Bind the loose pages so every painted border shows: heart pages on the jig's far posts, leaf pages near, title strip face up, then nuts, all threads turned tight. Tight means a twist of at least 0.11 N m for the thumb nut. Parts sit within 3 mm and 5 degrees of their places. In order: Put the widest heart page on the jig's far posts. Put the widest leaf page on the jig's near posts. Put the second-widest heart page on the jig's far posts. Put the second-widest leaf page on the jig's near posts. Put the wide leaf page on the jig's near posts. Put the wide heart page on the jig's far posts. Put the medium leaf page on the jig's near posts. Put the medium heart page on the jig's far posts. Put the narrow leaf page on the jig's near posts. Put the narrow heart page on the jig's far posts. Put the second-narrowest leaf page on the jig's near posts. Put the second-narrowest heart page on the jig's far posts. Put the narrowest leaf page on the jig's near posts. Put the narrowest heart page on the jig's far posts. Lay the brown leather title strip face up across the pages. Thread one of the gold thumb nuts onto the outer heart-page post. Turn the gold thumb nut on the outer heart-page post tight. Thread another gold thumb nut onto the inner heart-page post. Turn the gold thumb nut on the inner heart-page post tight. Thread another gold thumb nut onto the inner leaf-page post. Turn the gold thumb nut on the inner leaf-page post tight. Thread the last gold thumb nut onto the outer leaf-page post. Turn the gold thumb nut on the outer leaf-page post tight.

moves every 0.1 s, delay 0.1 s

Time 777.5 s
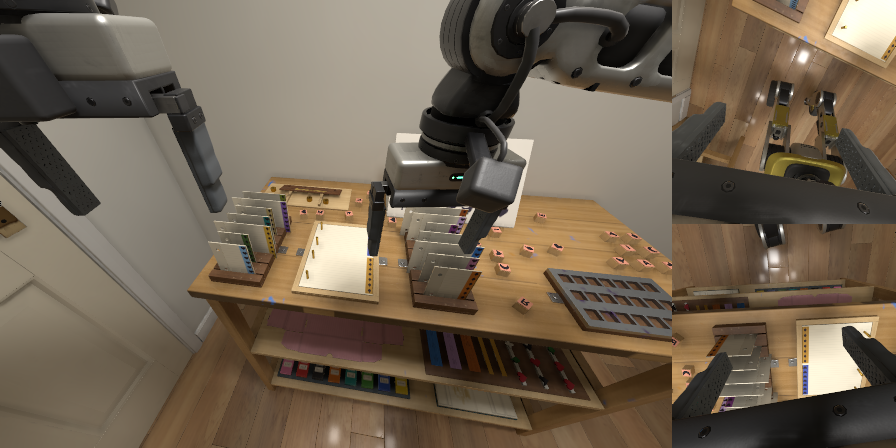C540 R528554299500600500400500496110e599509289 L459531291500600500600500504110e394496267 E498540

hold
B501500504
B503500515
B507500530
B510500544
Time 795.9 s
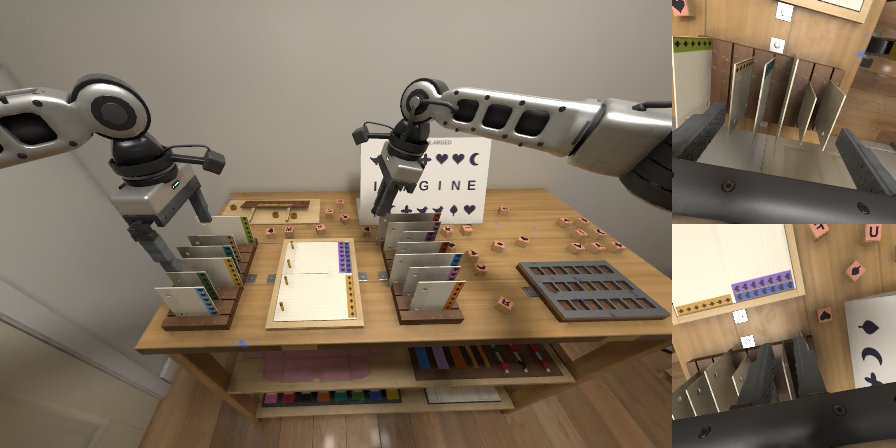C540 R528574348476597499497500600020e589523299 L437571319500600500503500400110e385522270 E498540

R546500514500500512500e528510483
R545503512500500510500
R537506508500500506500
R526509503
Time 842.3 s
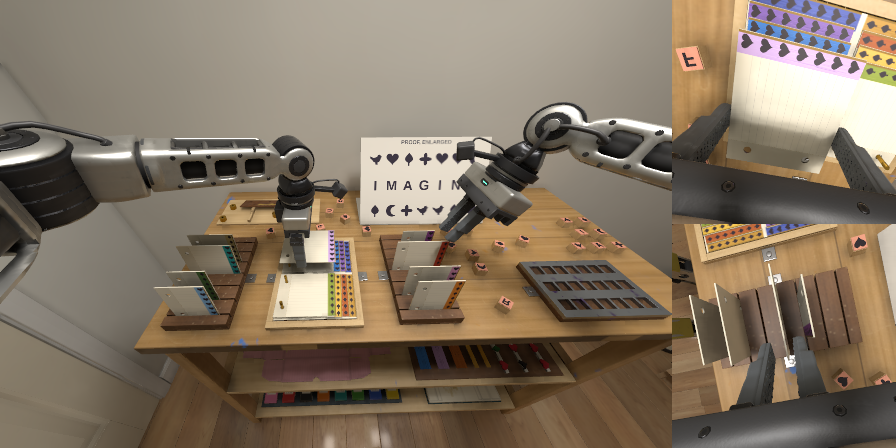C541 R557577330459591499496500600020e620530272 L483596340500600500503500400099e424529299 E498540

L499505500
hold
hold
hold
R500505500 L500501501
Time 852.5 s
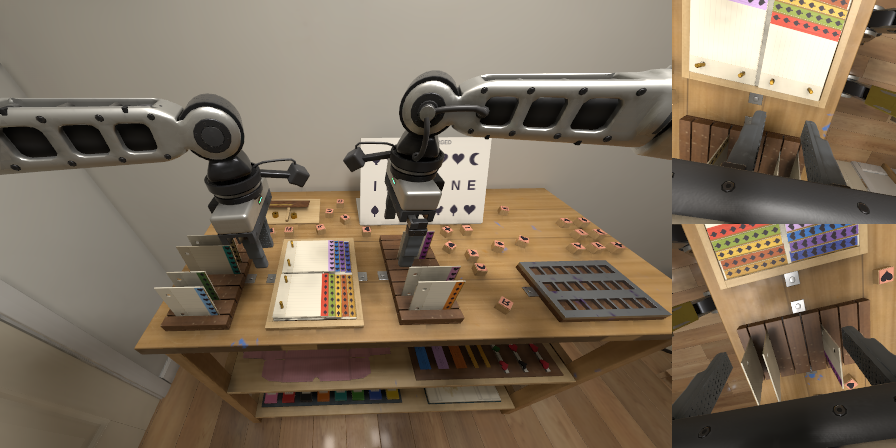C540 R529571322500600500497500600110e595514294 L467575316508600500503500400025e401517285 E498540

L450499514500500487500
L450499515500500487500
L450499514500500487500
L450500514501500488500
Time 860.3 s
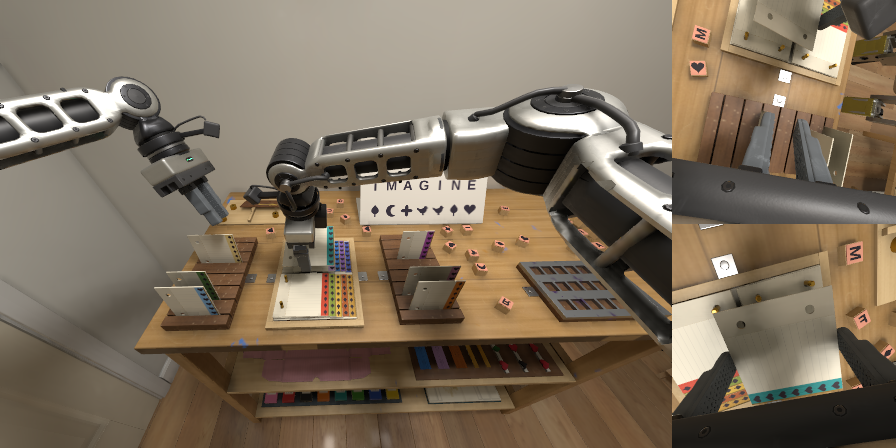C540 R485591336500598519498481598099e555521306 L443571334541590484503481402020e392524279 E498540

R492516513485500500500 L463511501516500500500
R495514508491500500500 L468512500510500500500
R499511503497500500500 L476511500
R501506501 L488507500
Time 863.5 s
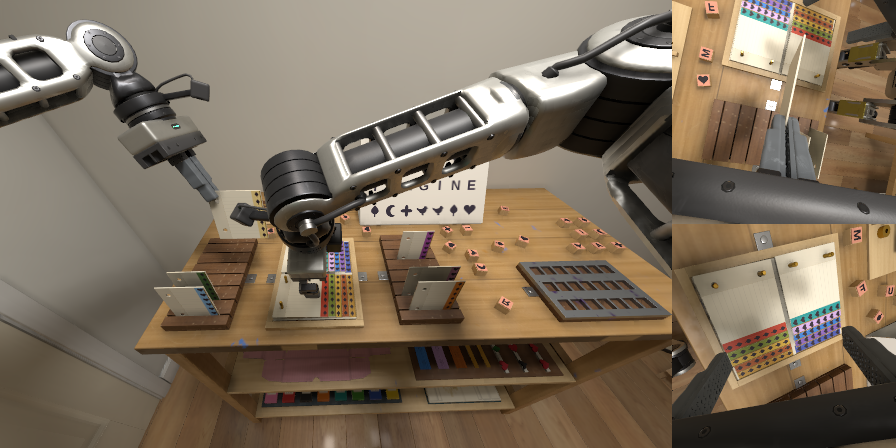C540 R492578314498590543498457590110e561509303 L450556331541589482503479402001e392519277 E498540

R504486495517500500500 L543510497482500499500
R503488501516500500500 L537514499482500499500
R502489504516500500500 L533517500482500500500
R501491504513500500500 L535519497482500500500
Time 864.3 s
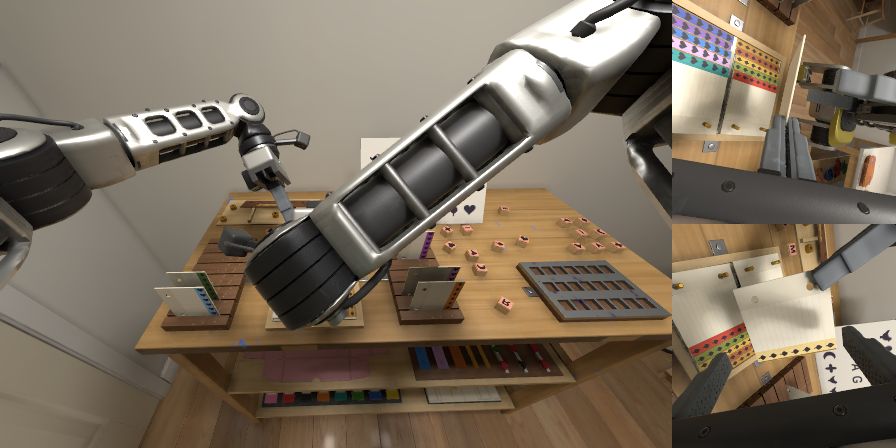C540 R494570314498568573499427568110e554499299 L483568327542568440502433425001e421528298 E498540

hold
hold
R500500500
R500501501
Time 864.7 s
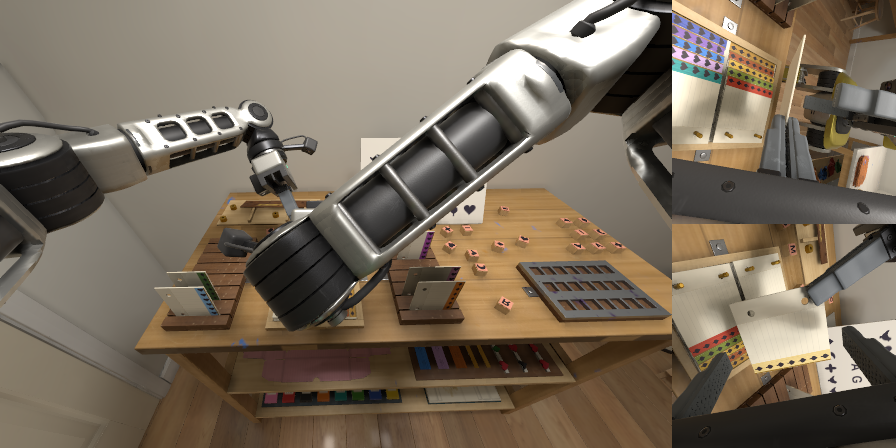C540 R494570314498568573498427568110e554499299 L485569326542567439502432427001e424529299 E498540

R500504504
R501508508
R500511512
R500513514
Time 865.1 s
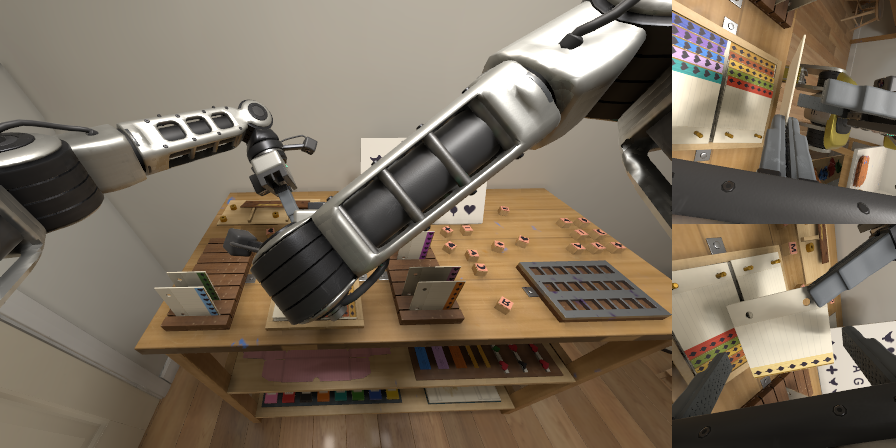C540 R494572316498568573498427568110e555500299 L485569326542567439502432427001e423529299 E498540

R500511512
R500508508500501500500
R500503505
R500501501
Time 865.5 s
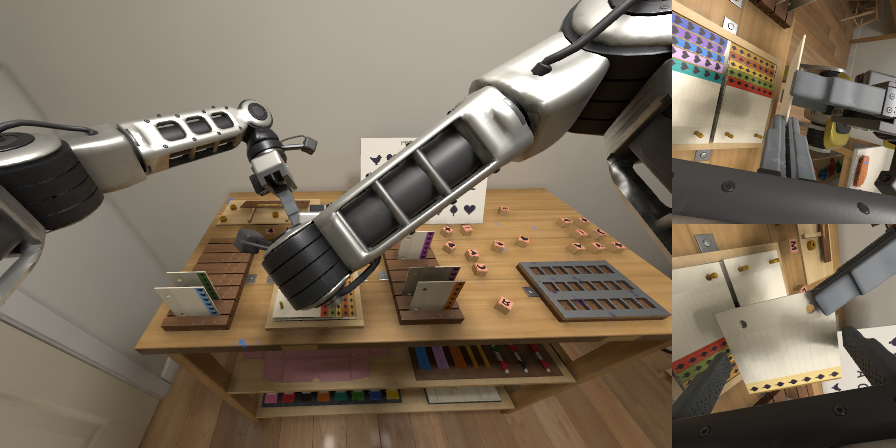C540 R494577321499568573499427568110e555504301 L485569326542567439502432427001e423529299 E498540

hold
R500500500500500500484
R500500500
hold
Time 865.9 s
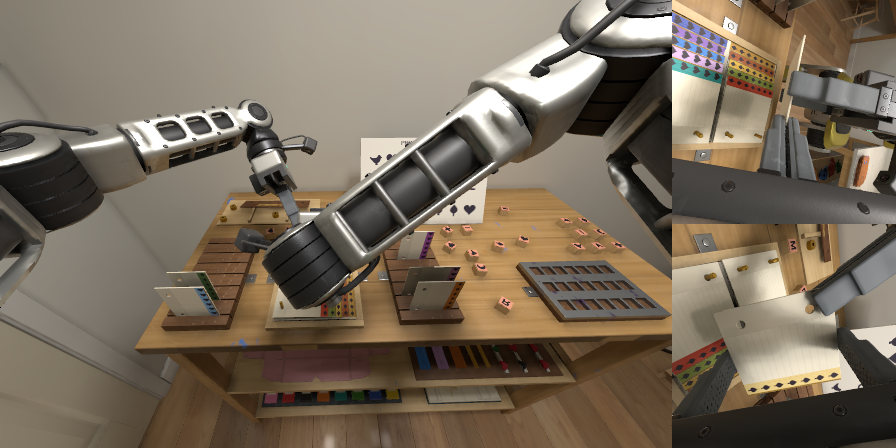C540 R494577321499568573499427568099e555504301 L485569326542567439502432427001e423529299 E498540

hold
L501500500500500500519
hold
hold
hold
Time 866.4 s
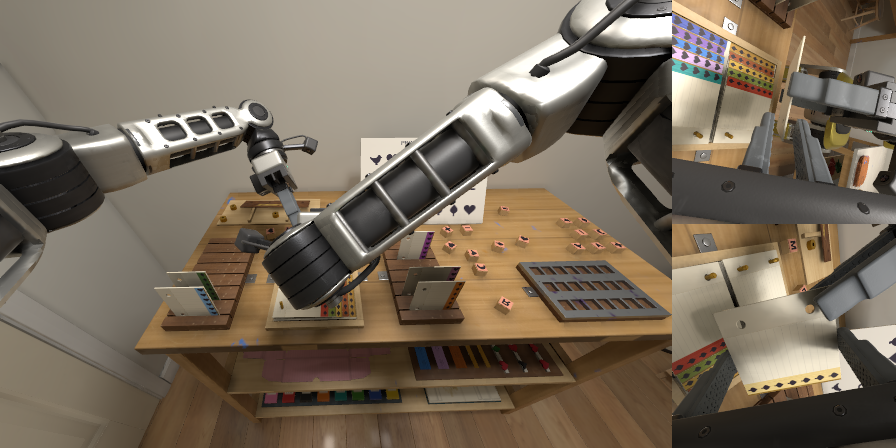C540 R494577321499568573499427568099e555504301 L485569326542567439502432427020e424529299 E498540

L498499501
L488493506
L477488511
L467487511503501502500
R499501500499500500500 L462489508508502504500e483485493
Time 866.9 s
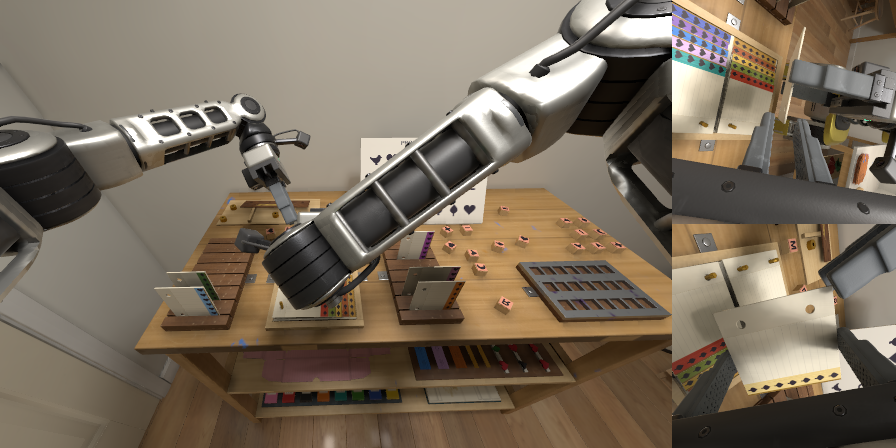C540 R494577321499568573499427568099e555504301 L480566329542567439502432427020e423528299 E498540

R498504499496499500500 L465496501512502506500e474484489
R496507497491499500500 L470504493514503509540e468486483
R494510496487500500500 L472507490515504510540e468487481
R492512496485500500500 L473507490516504509540e469487479
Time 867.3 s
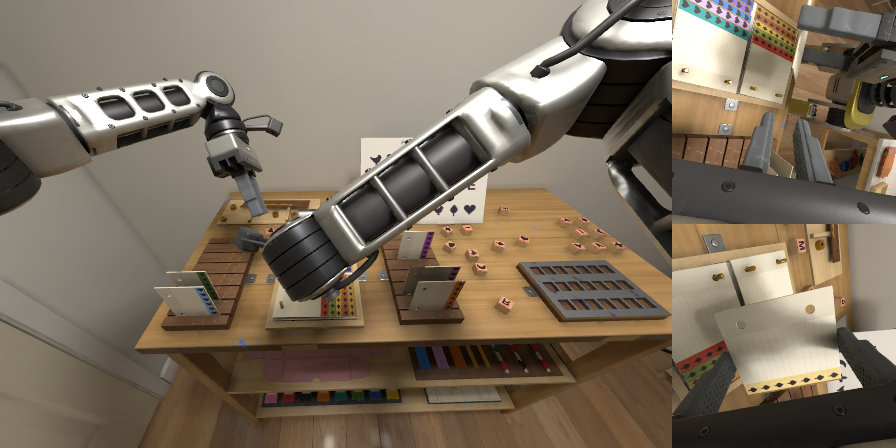C540 R493578320498573568498432573099e556505301 L465565329534580450505445417020e412522293 E498540

R492513496484500500500 L473507490516503509540e470491478
R492513495483500500500 L473507490515503509540e473493478
R492513495483500500500 L474506491515504509521
R492513494484500500500 L473506491515504509500
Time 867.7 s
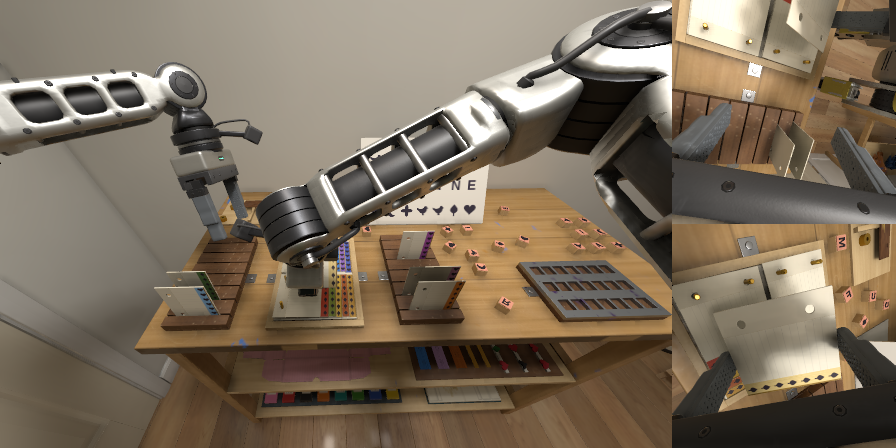C540 R490584319499587549498451587099e557509303 L453568325519593470507468406100e399518284 E498540

R493512494484500499500 L473506491515503509500
R492511494484499499500 L474505491515503508500
R492512495484499500500 L479503492512503507500
R492513495484500500500 L485502495508502505500
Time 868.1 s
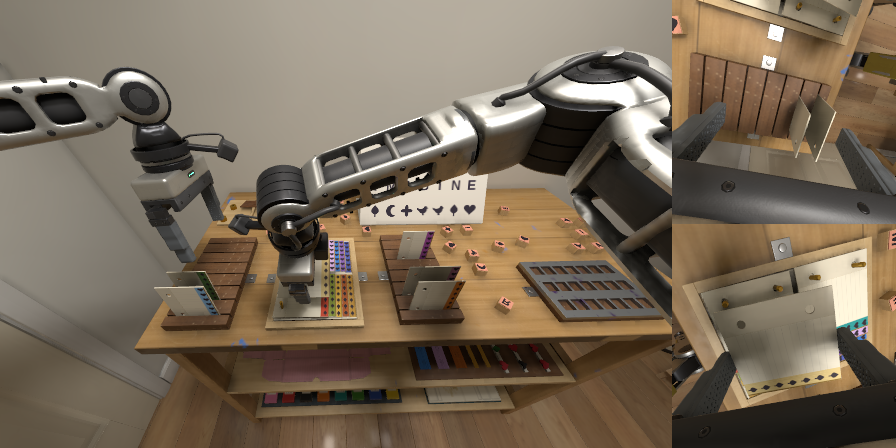C540 R487589316500597525497475597099e556516305 L441570321505600492504492400110e389517273 E498540

R493514495485500500500 L493502498504501503500
R494515495487500500500 L498501499
R497513497492500500500
R499509499 L500500500500500500500
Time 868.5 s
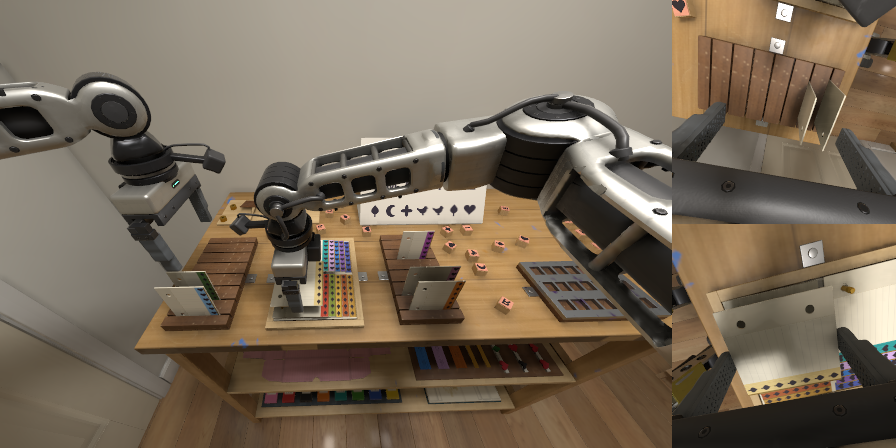C540 R483596314500600503497497600099e554524306 L438571319500600500503500400110e386518269 E498540

R500505500
hold
hold
hold
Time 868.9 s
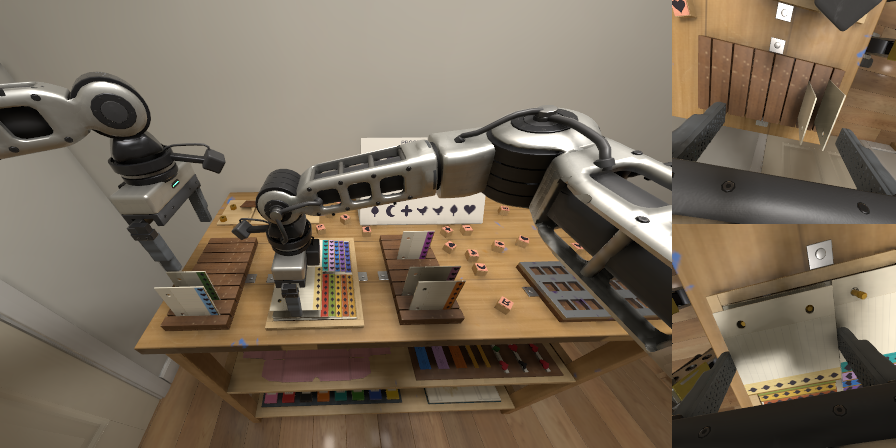C540 R483598313500600500497500600099e553526306 L437571319500600500503500400110e386518269 E498540

R501501501499500499500
R501503501
R501505500
R500506500
R500509500
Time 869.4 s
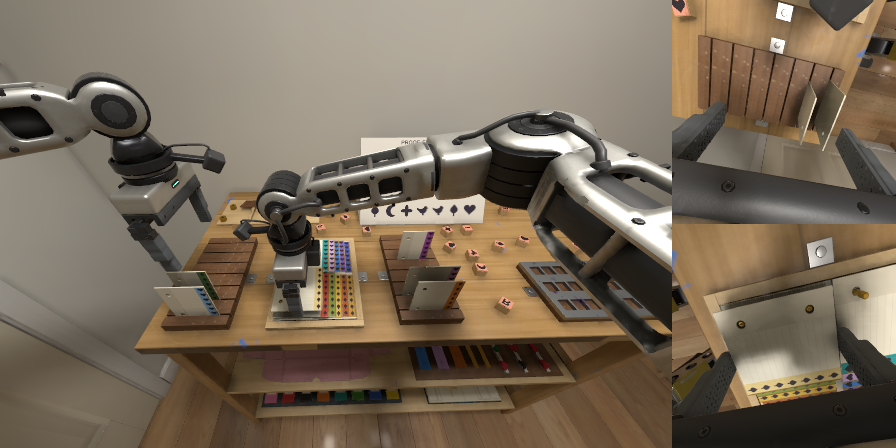C540 R483599314501600499497501600099e553527306 L437571319500600500503500400110e386518269 E498540

R500510500500500500511
R500506500
R500500500
R500489500
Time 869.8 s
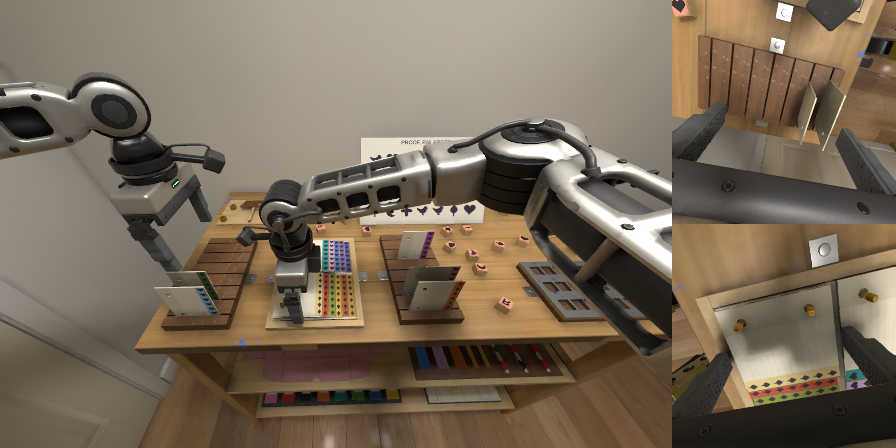C540 R484603314501600499497501600110e552528306 L438571319500600500503500400110e386518269 E498540

R502477501
R512468501
R524464500500500500460e526476497
R533463500500500500460e533476495
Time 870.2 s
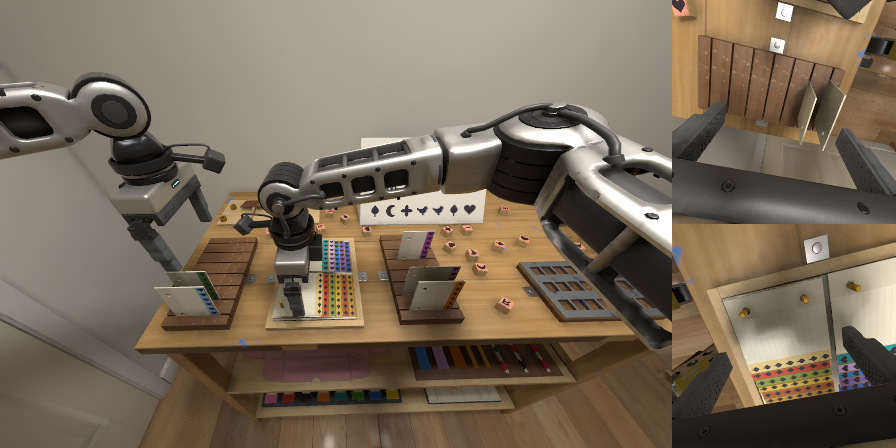C540 R486594314501600500497500600110e556524306 L438571319500600500503500400110e386518269 E498540

R537465501500500501460e539479492
R540469501500500502460
R543476500500500504464
R546486500499500508500
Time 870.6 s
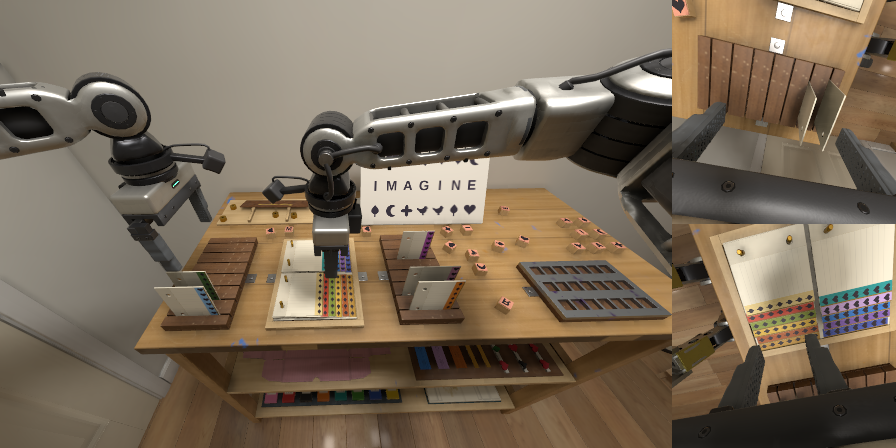C540 R501579314498600500497500600029e573514303 L438571319500600500503500400110e386518269 E498540

R548494500499500511500
R549498500499500512500
R548498500500500512500
R548499499499500512500
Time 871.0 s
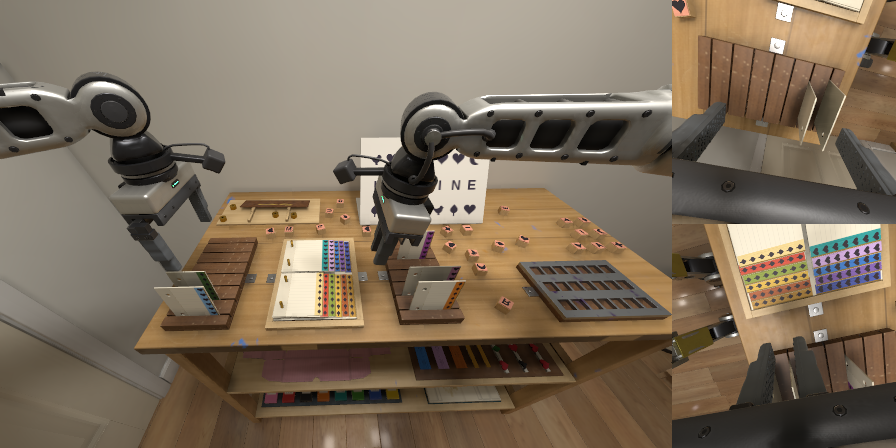C540 R520574314485599500497500600020e600518291 L437571319500600500503500400110e386518269 E498540

R549499499499500513500
R549501500499500512500e538514451
R547503500500500510500
R537507500500500506500
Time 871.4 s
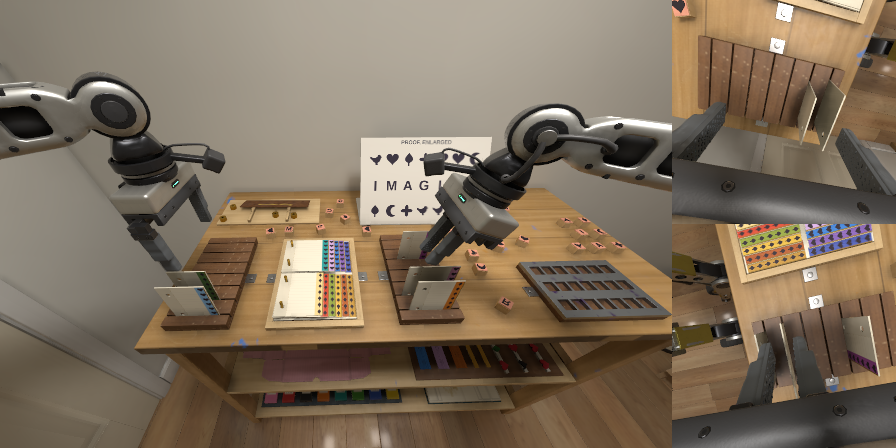C540 R541574314466594499497500600020e621526271 L437571319500600500503500400110e386517269 E498540

R526509500
R513506501
hold
hold
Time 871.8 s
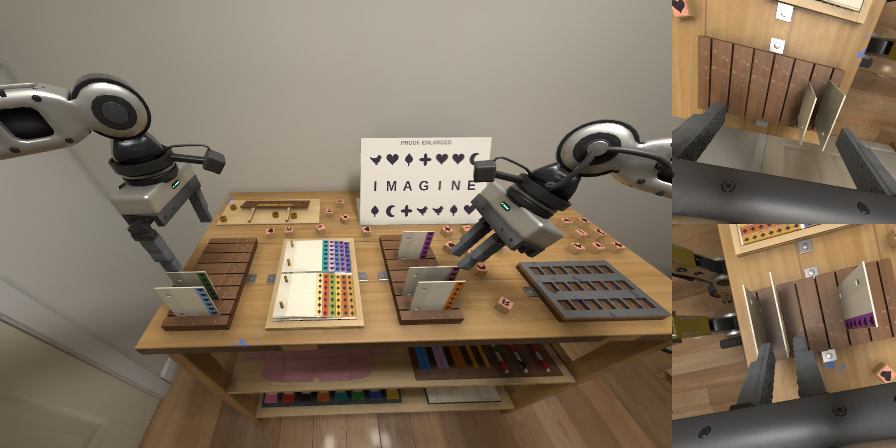C540 R556577314459591499497500600020e626529260 L437571319500600500503500400110e386518269 E498540

R500500500
R500501500
R500506500
R500511500
R500514500
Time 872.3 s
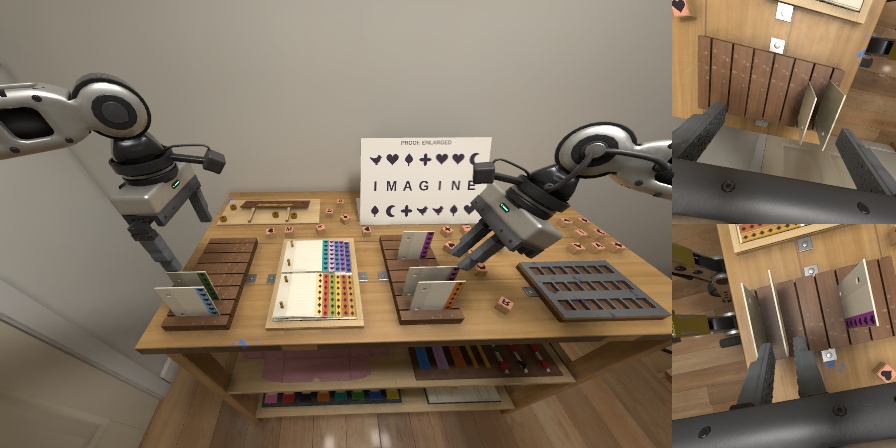C540 R556578314460591499497500600020e626529261 L438571319500600500503500400110e386518269 E498540

R500514499
R500511498
R500507497
R500503497
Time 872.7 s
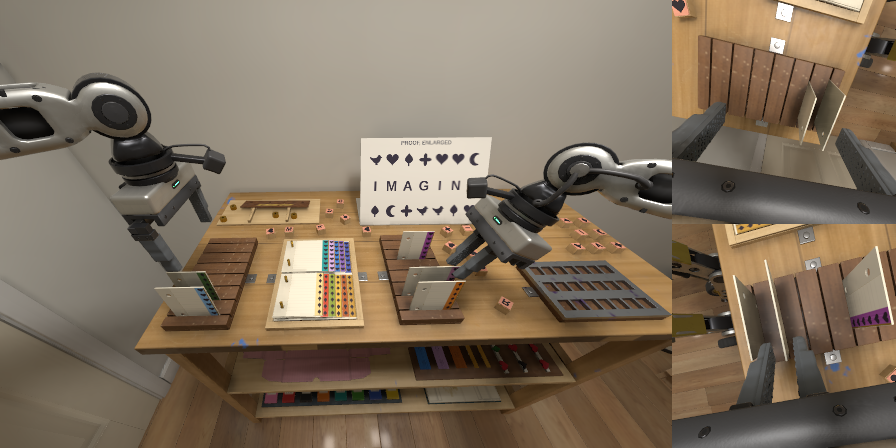C540 R556584314460591499497500600020e626531260 L438571319500600500503500400110e386518269 E498540

hold
hold
R500500500500500500480
hold
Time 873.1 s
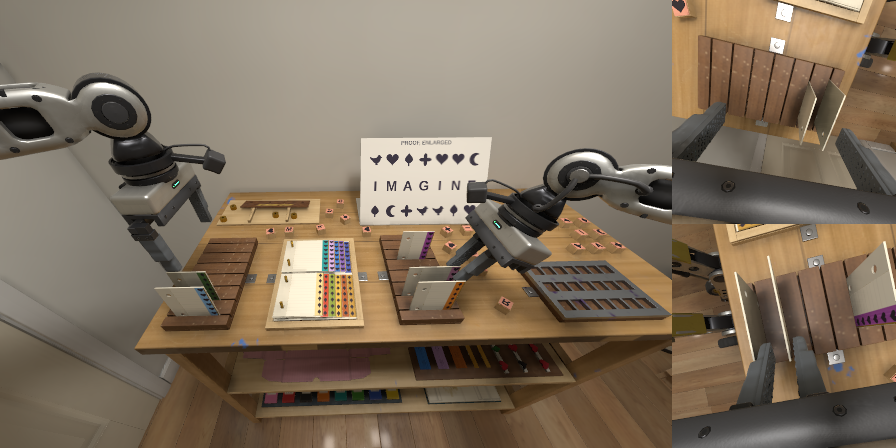C540 R556585313460591499497500600020e626531260 L438571319500600500503500400110e386518269 E498540

hold
hold
R500498500
R500488500
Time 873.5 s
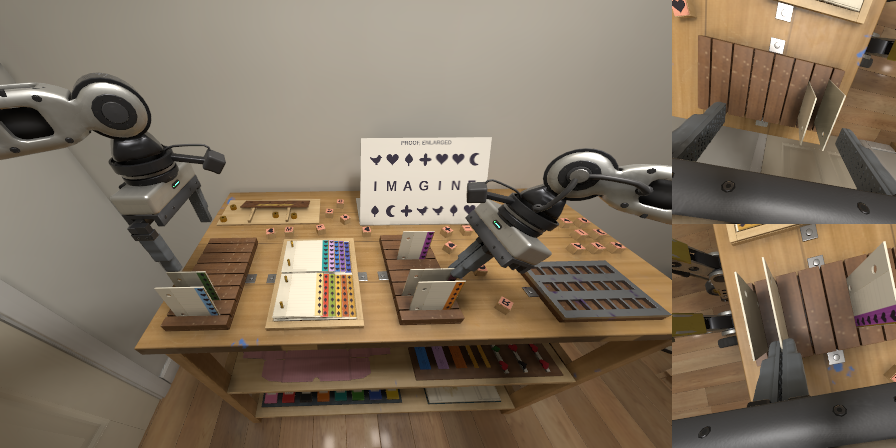C540 R556585313460591499497500600001e626531260 L438571319500600500503500400110e386518269 E498540

R498475500 L501500500501500500500
R492462500 L510500499505500500500
R486452500 L520500498509500500500
R483449501499500500500e491481515 L530500497513500500500e505494505
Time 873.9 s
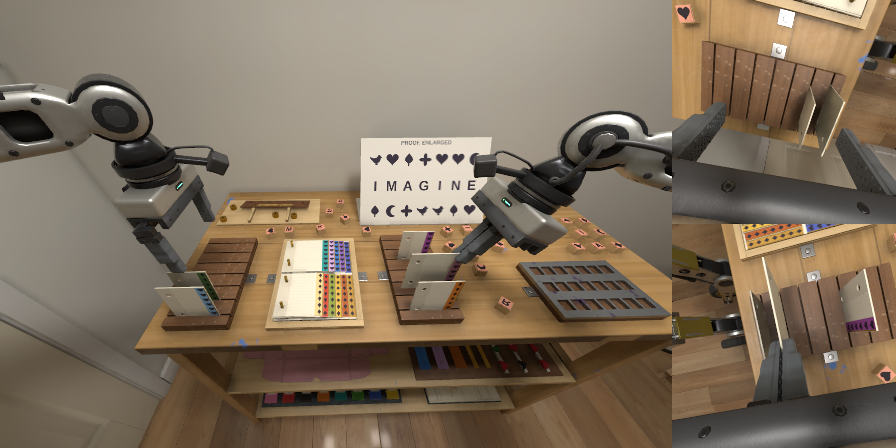C540 R554572313460591499497500600001e626529261 L441571319500600505503505400110e386518269 E498540

R480453503497500500500 L536500496516500500500e509491508
R472472513491500500500 L537500496517500501500
R463492523485500500500 L538500496518500500500
R458504529482500500500 L538500497518500500500
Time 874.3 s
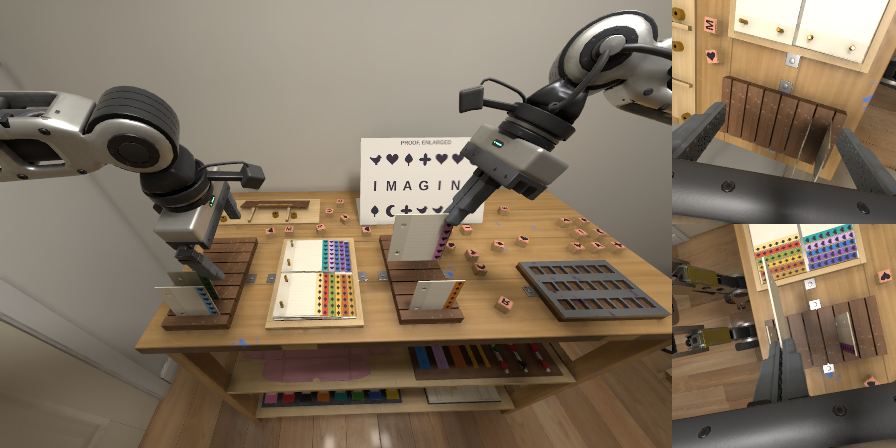C540 R543555317460591491497509600001e619520272 L456571318499596529503529404110e389514273 E498540

R458506528481500500500 L538499496517500500500
R461508524481500500500 L538499496517500500500
R462511520482500499500 L538499496517500500500e539490527
R463515514482500499500 L538498495517500500500e546490527
